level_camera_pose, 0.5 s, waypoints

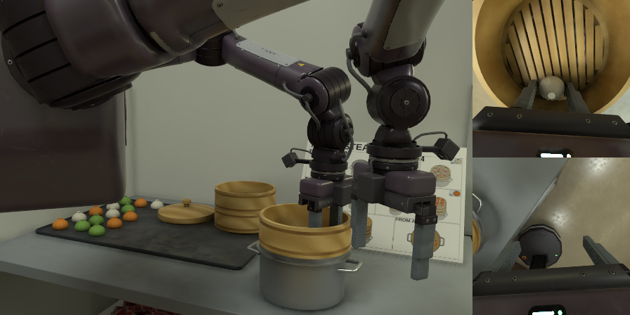R 211 217 572, 0 100 0, 38 0 -93, 110. L 172 274 787, 0 100 0, 74 0 67, 50. Base. Camera 400, 0 15 99, 100 -1 0
R553554393500600500538500407110 L543569447500600500574500567050 B500500500

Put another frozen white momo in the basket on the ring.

L542553449500600500574500567049
